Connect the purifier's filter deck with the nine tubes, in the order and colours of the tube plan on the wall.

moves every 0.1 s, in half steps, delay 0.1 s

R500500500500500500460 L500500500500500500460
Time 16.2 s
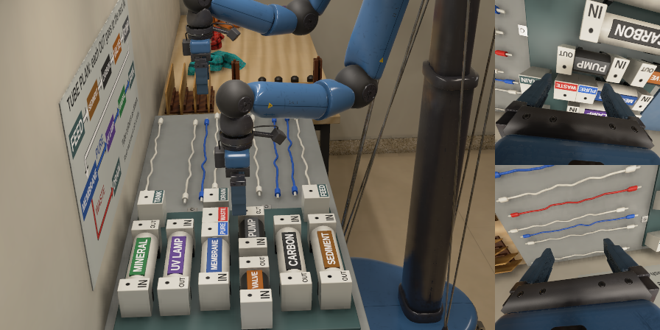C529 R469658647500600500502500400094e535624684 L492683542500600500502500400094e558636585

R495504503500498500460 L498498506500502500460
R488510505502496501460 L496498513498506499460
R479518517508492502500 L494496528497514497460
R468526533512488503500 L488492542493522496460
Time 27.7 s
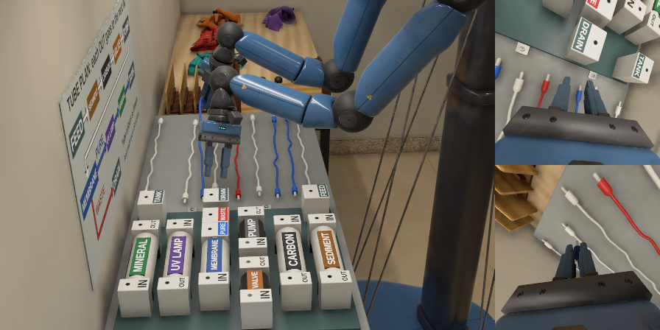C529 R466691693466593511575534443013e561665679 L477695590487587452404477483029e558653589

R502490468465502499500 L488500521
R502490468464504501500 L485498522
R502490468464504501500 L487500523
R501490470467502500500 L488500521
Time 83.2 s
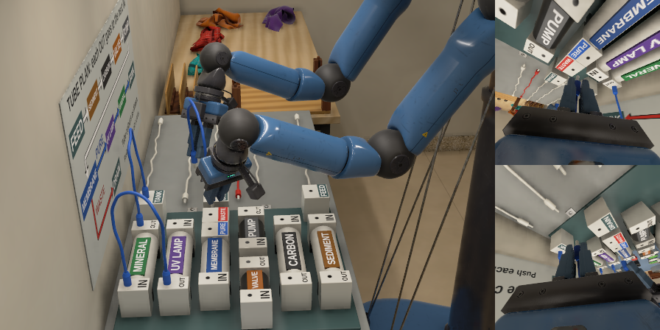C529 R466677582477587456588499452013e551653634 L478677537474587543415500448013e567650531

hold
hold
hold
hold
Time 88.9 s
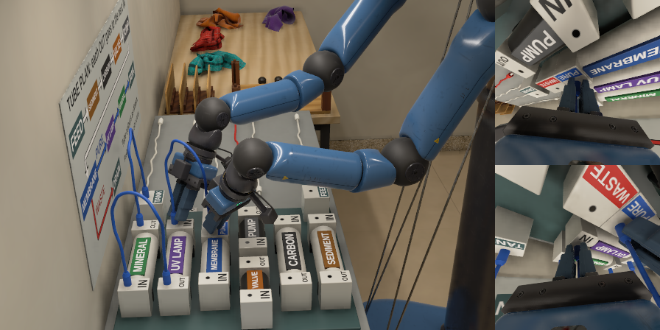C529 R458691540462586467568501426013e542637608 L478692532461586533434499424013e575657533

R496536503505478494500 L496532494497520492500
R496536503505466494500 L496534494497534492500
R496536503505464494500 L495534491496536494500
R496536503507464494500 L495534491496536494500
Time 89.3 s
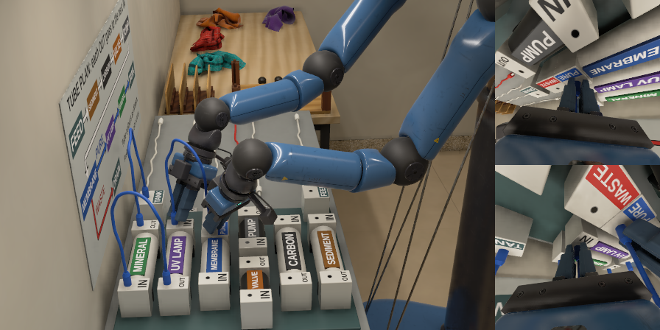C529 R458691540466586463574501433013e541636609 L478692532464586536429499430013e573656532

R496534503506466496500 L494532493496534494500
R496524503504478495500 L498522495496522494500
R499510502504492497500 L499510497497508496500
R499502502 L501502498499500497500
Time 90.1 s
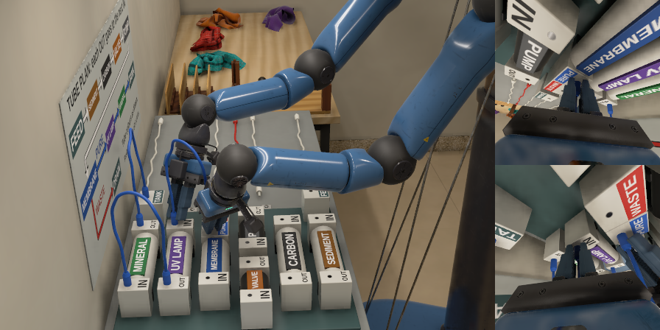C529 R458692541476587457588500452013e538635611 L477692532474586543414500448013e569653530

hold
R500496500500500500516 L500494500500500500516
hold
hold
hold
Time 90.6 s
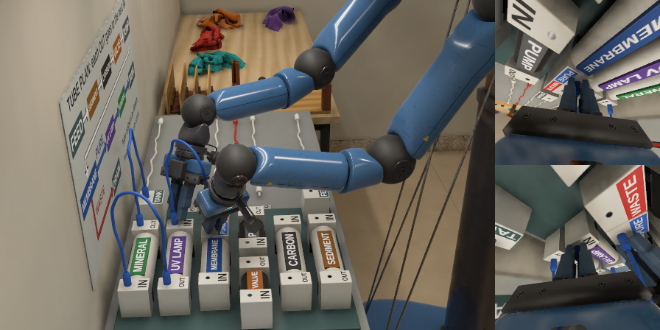C529 R458692541476587457588500452013e538635611 L477691532474586543414500448024e568652530

hold
hold
R504500506 L504502497
R507494512 L506498492
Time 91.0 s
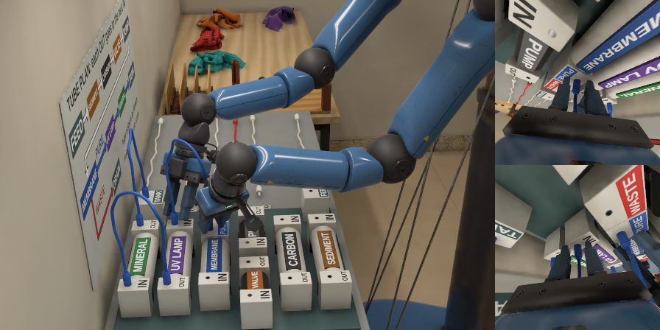C529 R458691541476587457588500452029e538635611 L477691532474586543414500448029e568652530

R516486527502500501500 L512492484
R524476547505500503500 L516484475
R529472565513498506500 L520480472496502500500
R529472578520496509500 L522482473492504498500
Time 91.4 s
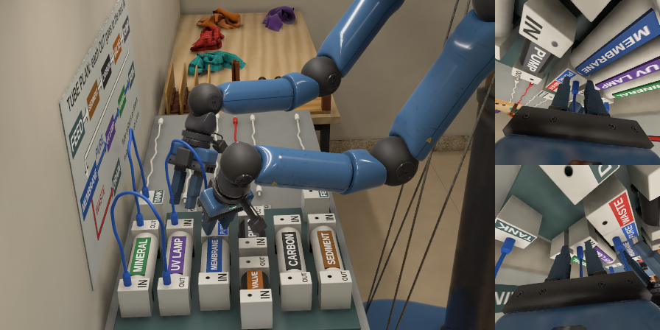C529 R463686550474588461588505453029e545644617 L481688527474587542414499449029e570653528

R527478588526494510500 L520484476487506498500
R523486595531494510500 L519484483483508499500
R519494600533494509500 L519488489479510497500
R518500602534494507500 L519490493478510496500
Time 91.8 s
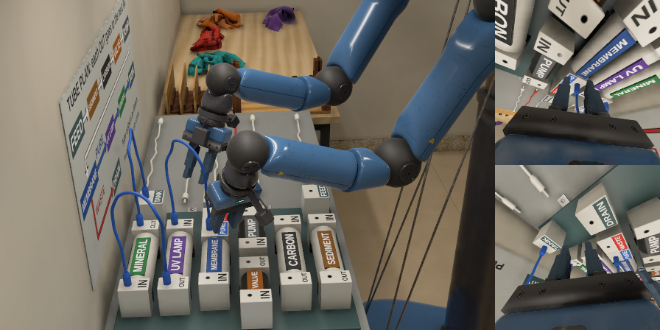C529 R468682571468592479589522459029e552652623 L485684522478592533411494454029e571654528

R516504603535494506500 L518490500479508497500
R516510603533494505500 L518490504479508499500
R516512603534494503500 L517492506478508500500
R514514602535496501500 L517492510478508500500
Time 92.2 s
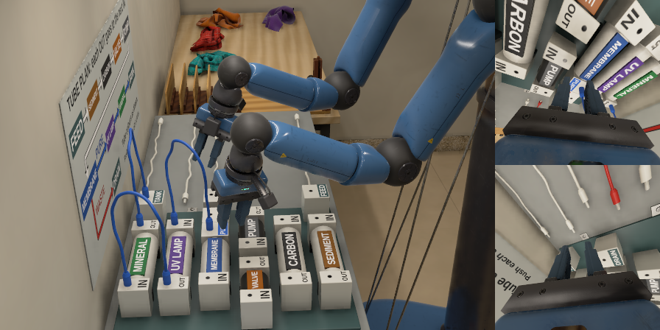C529 R471684591465594498589533469029e556656628 L488683523480596520409489461029e572655531

R514516602536496499500 L517492515478508500500
R514516602535496497500 L517492521477508502500
R514514602535496497500 L516492527479508503500
R514516602534496494500 L516492532479508503500
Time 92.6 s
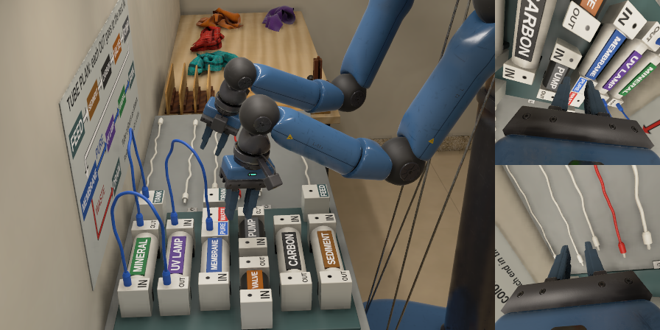C529 R475687616466591524591539483029e563660634 L493681527479598502407481470029e576658538

R515516600534496494500 L515492538478506505500
R515514600535496492500 L514490544478506505500
R516514601534496489500 L516488550480506506500
R516514601532498489500 L515486553479504508500
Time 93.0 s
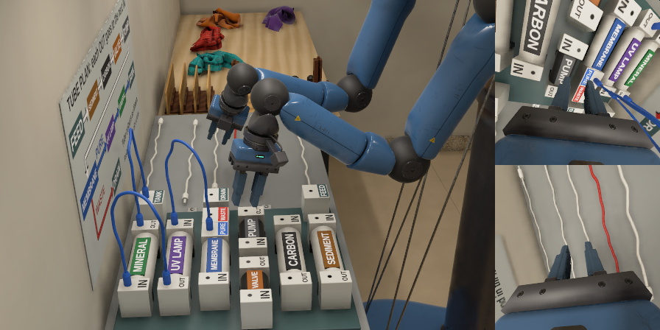C529 R478691639470584546593535496029e567663639 L496678537475596487406472478029e581661545

R517514599530500488500 L513486557479504508500
R517514599531500486500 L512484559480504508500
R517514599531500486500 L511482561482504509500
R517512599530500483500 L511482561485504508500
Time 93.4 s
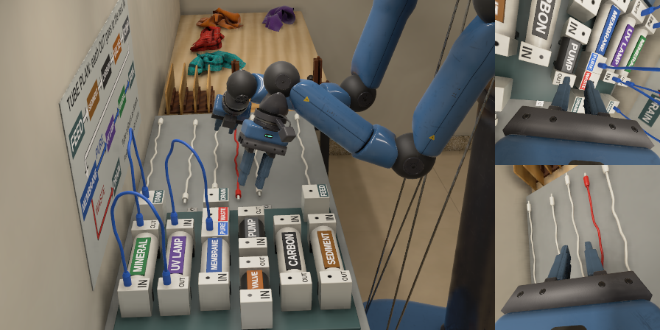C529 R482694661478574564597525504029e570664644 L499675550468591473408463486029e585662552

R517510599528502482500 L509482560485504508500
R520512598528502482500 L509482560485502508500
R519512595528502482500 L507482559487502509500
R517512590526504482500 L507482556489502510500
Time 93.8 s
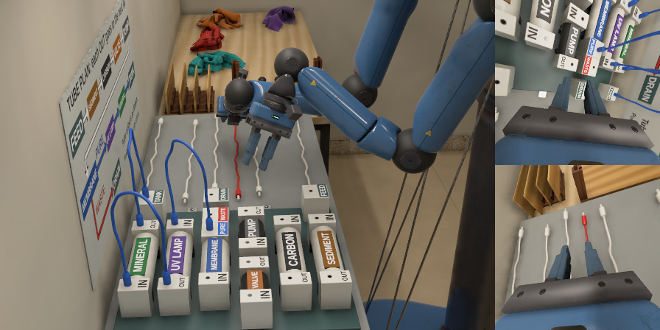C529 R485696681488562577599512506029e571665646 L501671562462586465410457492029e586662556

R514508573521504483500 L507486545492502507500
R509504551514502489500 L505492531496500505500
R505502527507500494500 L503496517496500503500
R502500510504500497500
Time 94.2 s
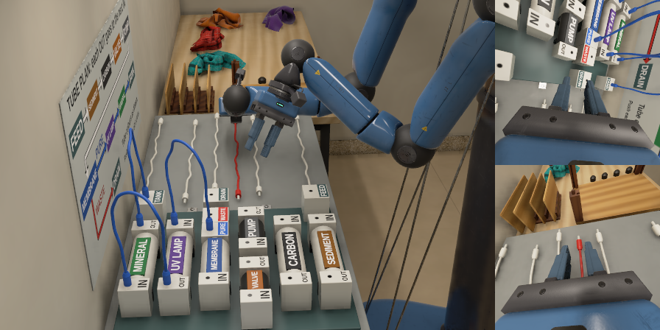C529 R488698696496552586600500505029e570665649 L502668571457581460413452496029e587662561

hold
hold
R501500498 L500500500
hold
hold
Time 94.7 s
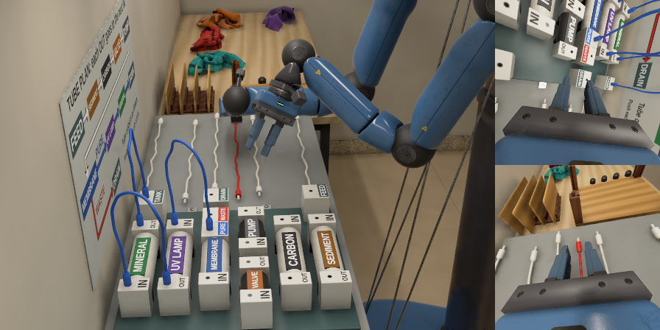C529 R488698696496551586600500505029e570665649 L502668571457581460413452496029e587662562

hold
R502500501
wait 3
R498508508502502501500
R496518518
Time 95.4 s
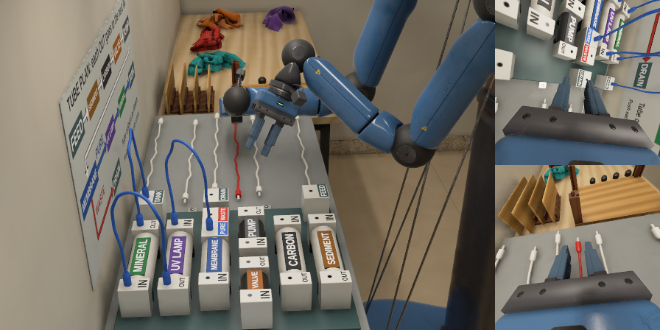C529 R488699696496551586600500504029e570665649 L502668571457581460413452496029e587662562

R495530529502502501500
R496536536
R498534532
R500528524501500498500
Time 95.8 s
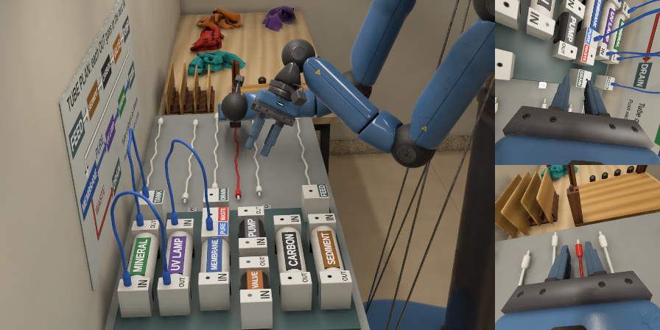C529 R487706703497550587600500503029e568664651 L502668571457581460413452496029e587662562

R499518515
R500510509
hold
hold
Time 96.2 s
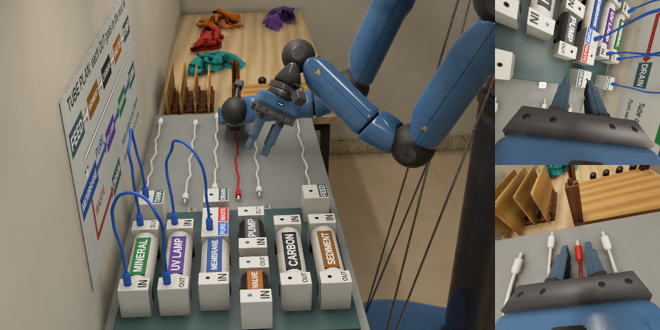C529 R487709706497549587600500503029e567663652 L502668571457581460413452496029e587662562

R500500500499500502471
hold
hold
hold
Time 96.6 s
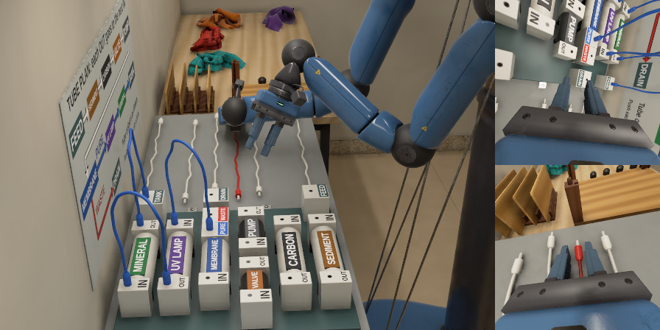C529 R487709706497550587600500503016e567664652 L502668571457581460413452496029e587662562

hold
hold
R501498498
R501492498
R502484501
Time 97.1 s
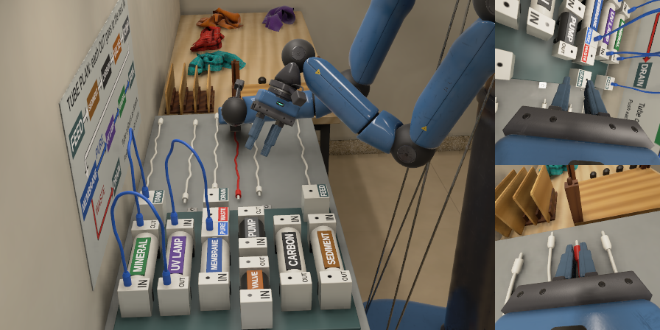C529 R487709706497550587600500503013e567664652 L502668571457581460413452496029e587662562

R502476501496502503500
R503474499492504507500
R502476496484506515500
R502482496478508518500
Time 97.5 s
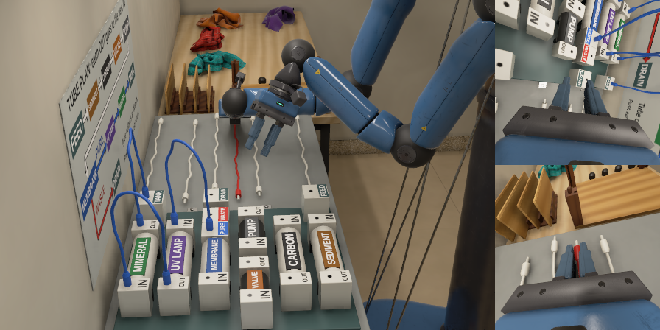C529 R488703705496555583600507500013e569664652 L502669571457581460413452496029e587662562

R502484496475508519500
R502486496474510521500
R502486496475510524500
R503486495476510522500
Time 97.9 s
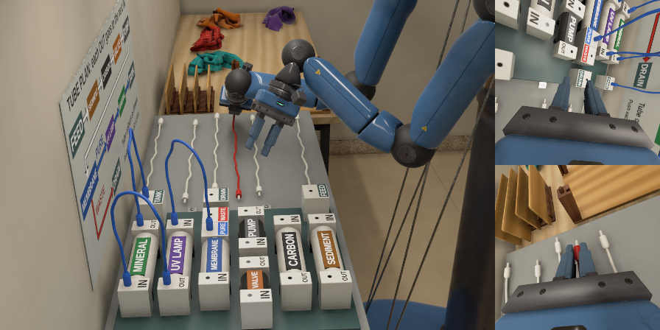C529 R488701705492568573598520492013e571665653 L502668571457581460413452496029e587662562

R503486495474510521500
R501488494474510523500
R502488496474508523500
R502486496474508521500
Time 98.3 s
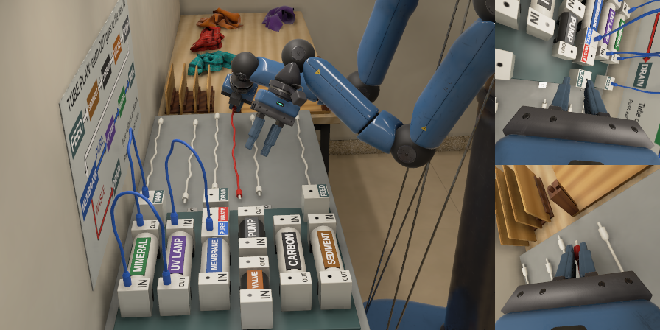C529 R488698703484579559592534479013e574666654 L502668571457581460413452496029e587662562

R500486496474510521500
R503486495474510521500
R503488495474510521500
R502488492473510520500
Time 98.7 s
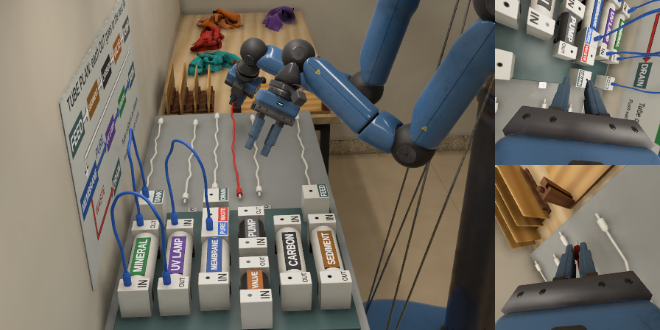C529 R488695702473586542582544463013e578666656 L502668571457581460413452496029e587662562

R502486487472508518500 L498506508501498498500
R501488483470506512500 L497514516500498496500
R500490476469504505500 L492522527499496493500
R500488471466504502500 L488532539498494490500
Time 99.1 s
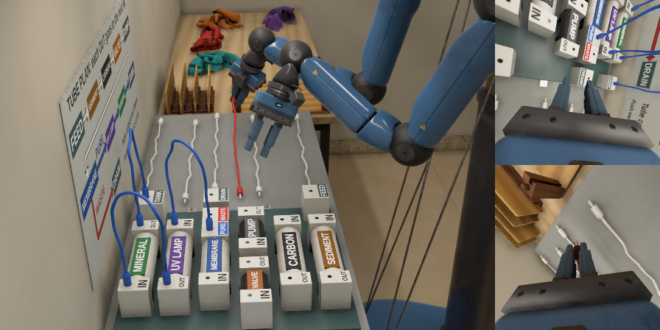C529 R489692698466591523576541449013e579666658 L501672574461582459411454494029e585661563

R501490470464504501500 L487540547497492488500
R502492468465502499500 L486542549498492486500
R502490468465502499500 L487542551500494487500
R502488468464502501500 L488542549499494488500
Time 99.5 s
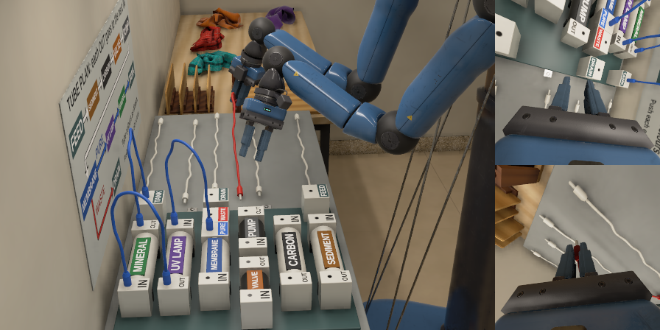C529 R489690692466594502574528439013e576666660 L498680584470584455408463490029e580657568

R502488468464502501500 L486542549499492488500
R499488469464502501500 L488542549500492487500
R499490469465502499500 L487540547499494488500
R502492472470502499500 L488536543499494488500
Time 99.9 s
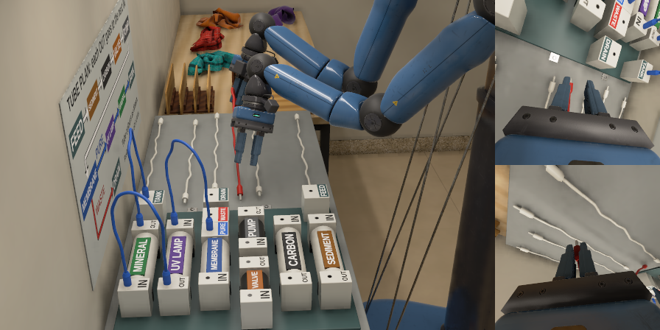C529 R489688685466591477573511433013e574665663 L495689595482586452405471485029e572650576

R501494479478502500500 L492526531500496491500
R502496487487502500500 L495516520500498496500
R501496494493500501500 L498508508
hold
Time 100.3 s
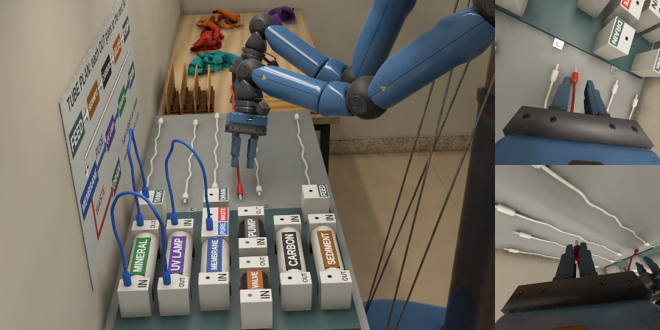C529 R489687681465587464572500431013e574665664 L493695601488586451404476483029e565642583

R501498498
hold
hold
L498510495501498498500
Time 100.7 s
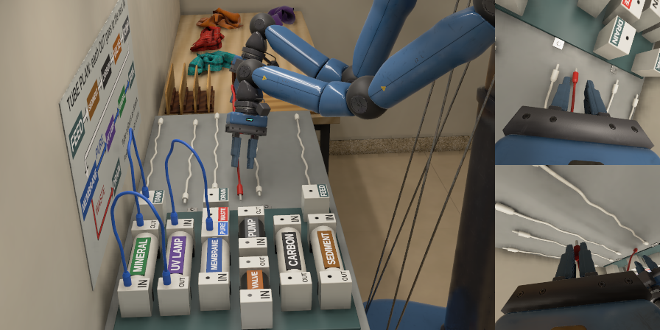C529 R489686681465587464572500431013e574665664 L493695601487586451404476483029e566642583

L499522488501496498500
L498534481502496501500
L497542479
L495538482500498500500
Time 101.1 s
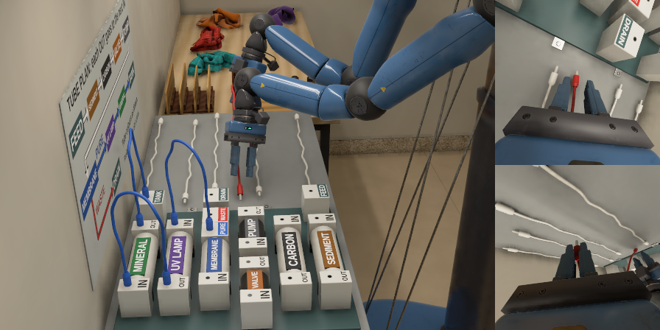C529 R489686681465587464572500431013e574665664 L493702597489587452405477480029e565643581

L497528488
L499518493
L500512496
hold
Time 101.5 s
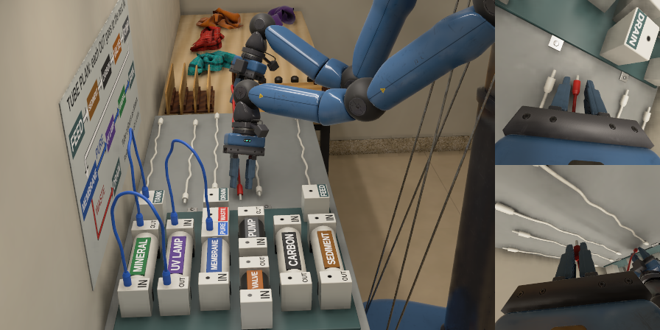C529 R489686681465587464572500431013e574665664 L492707595490587451405477479029e564642580

L500500500
L500500500500500500471
hold
hold
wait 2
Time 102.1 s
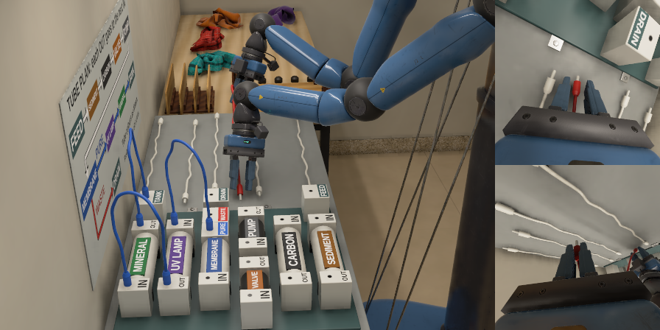C529 R489686681465587464572500431013e574665664 L492707595490587451405477479025e564642580

hold
R501500498 L500498500
R500498487 L500490500
R498494471 L500480500502500501500
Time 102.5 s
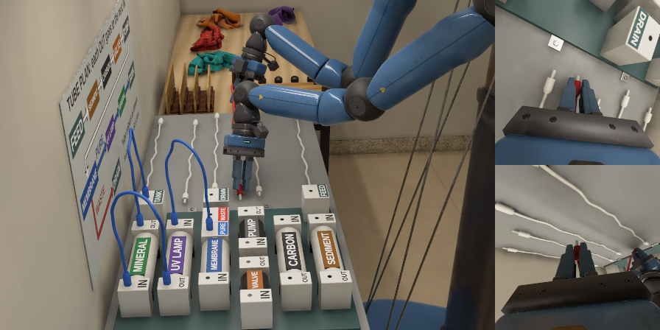C529 R489686680465587464572500431013e574665664 L492707595490587451405477479013e564642580

R494492448501498498500 L501468498505496503500
R492488428 L502458496509490504500
R491486416498498499500 L501458494513484506500
R489484411498496499500 L500460491518480509500
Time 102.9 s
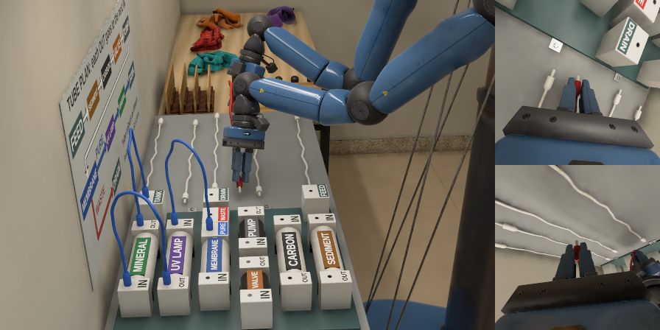C529 R488684667466587464573500432013e575665659 L492699595490589456407476473013e566645577

R490484409 L500462487521478512500
R490484409500496500500 L499464484521476512500
R490484409500496500500 L497466479521476512500
R488484408500496500500 L497466474523476513500
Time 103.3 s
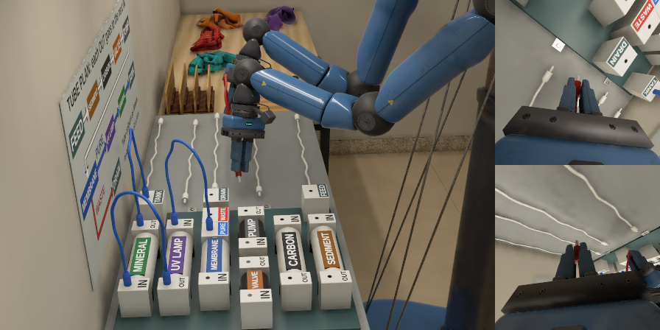C529 R485681647468587463575500434013e574666654 L492691592488594469416474453013e568649571

R488486408499496497500 L496468467523476513500
R490486409499496497500 L493466459521476512500
R490486409500496500500 L492466452521476512500
R490486409500494500500 L490466447522476515500
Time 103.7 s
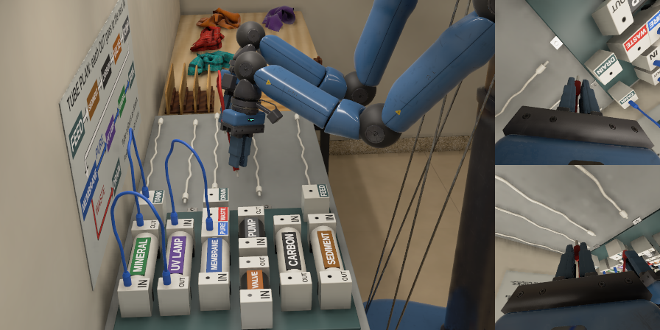C529 R483678626470588463577499436013e570665649 L490683584483597482429475434013e570653564

R490486409500494500500 L489466439522478515500
R488486408500496500500 L490468433520478514500
R488490408500496500500 L487472430520476514500
R490492409499494502500 L483476428520476514500
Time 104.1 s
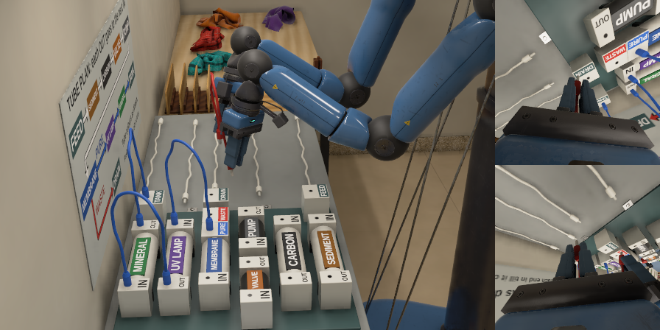C529 R480675606472588462579499439013e564662642 L488676570474596495444481419013e573656555

R490492409497492501500 L480484431522478515500
R492496410498492499500 L479494437522478515500
R492504410499490502500 L477508445521478517500
R492512414499490502500 L474518452521478517500
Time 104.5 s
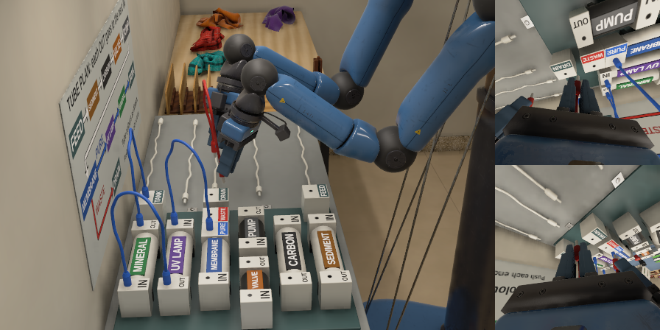C529 R478675585474588460583499444013e559659635 L483674555463593506461490408013e576658547

R494526429497488501500 L476532462517480515500
R497538445496488503500 L479540474514484513500
R499536469496492503500 L486536487509490509500
R502528487497496501500 L494526493505494504500
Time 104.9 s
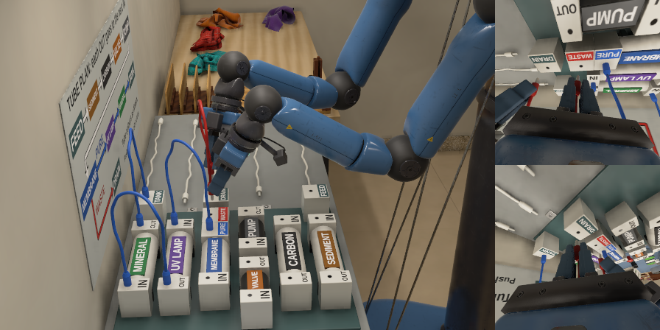C529 R477681570476587457587499451013e558657630 L478681547453587511475499403013e580661543

R504514497 L499514497
R502502501
hold
hold
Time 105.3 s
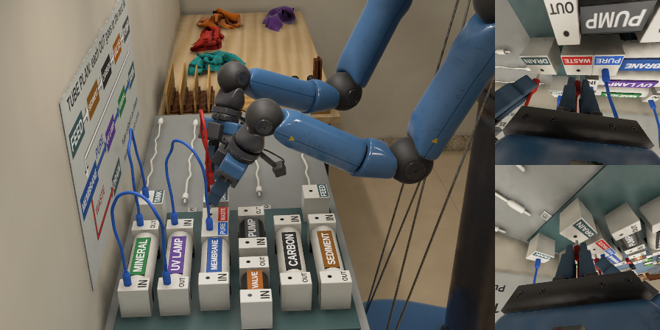C529 R477684570477587456588499452013e558658631 L478684547451587512477500403013e581661543

R500500500
L499500502
R500504500 L501504503
R498508499 L501508503500502500500
R498514499 L502514501
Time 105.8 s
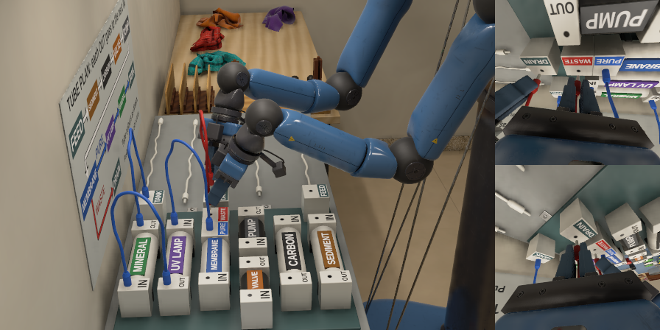C529 R477685570477587456588499452013e558658631 L478685547452587512476500403013e581661543

R498518499 L503520499
R499520502502500501500 L500522500
R499520502 L500520500
R502516501 L502516501
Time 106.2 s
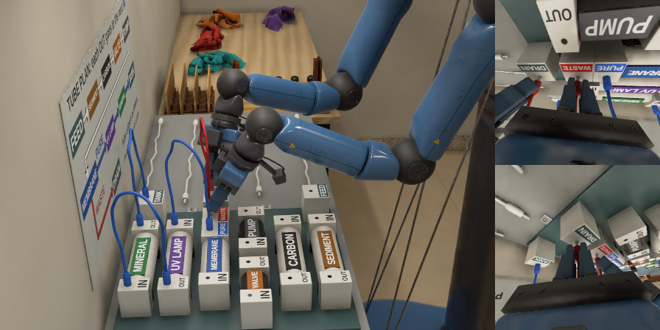C529 R476689569476587456588499452013e559658631 L478689547451587512476500403013e582661543

R502518501 L502516501501500498500
L500516500
hold
hold
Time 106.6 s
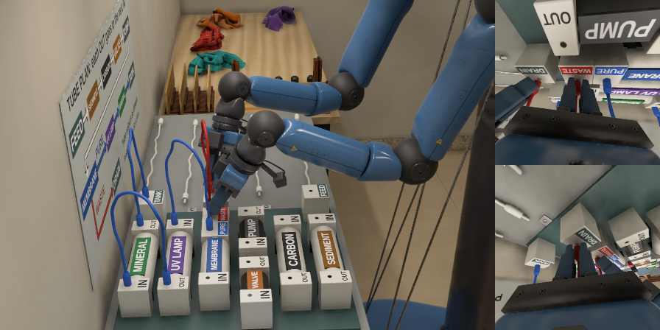C529 R476690569476586456588500452013e559658631 L478690547451586512476500403013e583662543

hold
R499518502504484497500 L500516500500516496500
R496524503504468495500 L499524497498532495500
R496528503506464496500 L497528496498536495500
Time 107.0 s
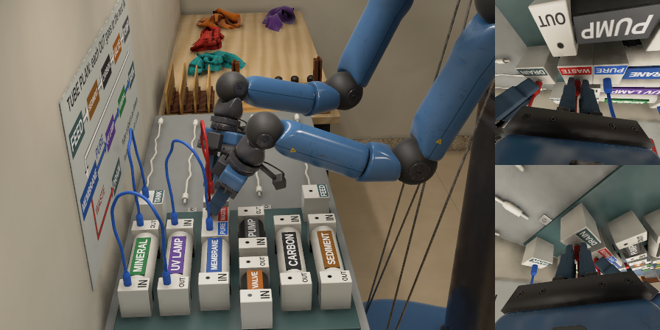C529 R476690569481586453593500463013e557657631 L478690547452586518465500406013e582661542

R496532505506464496500 L497530496499536493500
R494534504506464496500 L497530496497536492500
R494534504506468496500 L497532496497532492500
R496534503508494497500 L499530497497506492500
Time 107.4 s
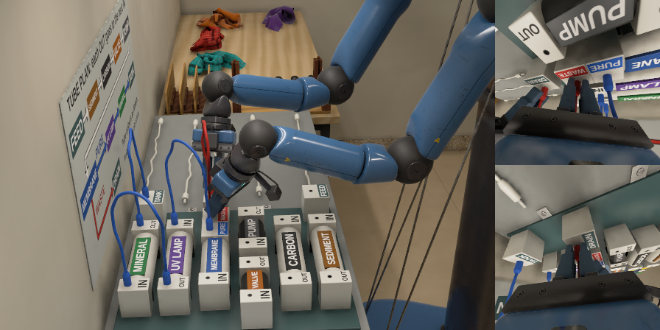C529 R476691570493586450599500486013e552654631 L478691547458586528444499417013e579660540

R498534504508522497500 L499528497499478493500
R498532504508536497500 L500528500499466493500
R499532502506538496500 L500528500497462492500
R499530502506538496500 L499528502497462492500
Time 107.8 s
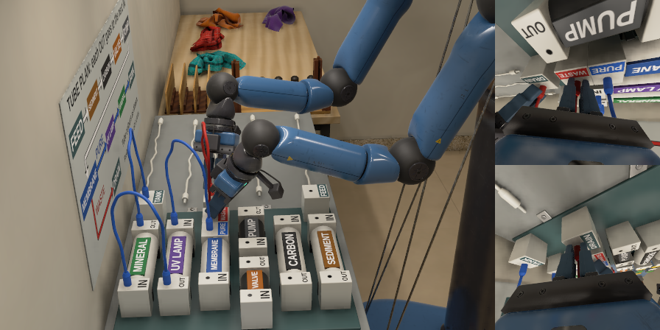C529 R476691569485587452596500470013e554655631 L478692547454586522457500410013e580660541

R499530502504532495500 L499528502499468493500
R498530504504506495500 L498530499499494493500
R496530503505478494500 L499530497499522493500
R496530505507466494500 L497530496500534491500
